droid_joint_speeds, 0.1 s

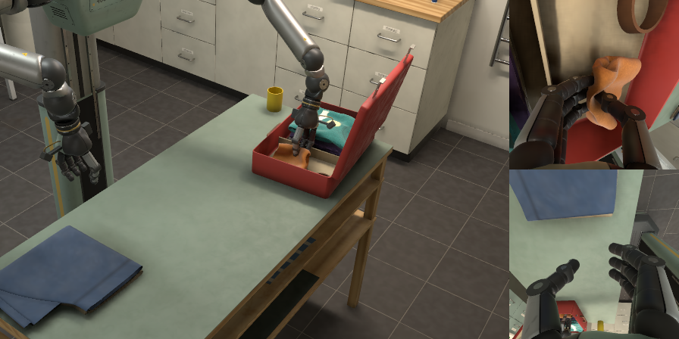R joints 97 86 -120 128 -63 -10 -53, 352 -365 200, 7 13 -99, -100 -1 -7, 45, tips 0 -32 145, 23 30 146, 0 31 146, -23 31 147. L joints 71 33 -118 47 -36 35 -146, 617 287 46, 4 -44 -90, 9 -89 44, 5, tips 0 9 143, 23 -8 145, 0 -14 147, -23 -7 145. Torso joints 896. Base. Camera 1453 -1243 1190, -45 68 -58, 82 57 5

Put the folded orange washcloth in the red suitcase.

[0.00, 0.00, 0.00, 0.00, 0.00, 0.00, 0.00, 0.64, 0.000, 0.000, 0.000, 0.000, 0.000, 0.000, 0.000, 0.000, 0.000, 0.000, 0.000, 0.000, 0.01, -0.01, 0.01, 0.02, -0.01, -0.02, 0.01, 1.00, 0.000, 0.050, 0.020, 0.000, -0.027, 0.014, 0.000, -0.032, 0.013, 0.000, -0.029, 0.006, 0.000, 0.000, 0.000, 0.00]
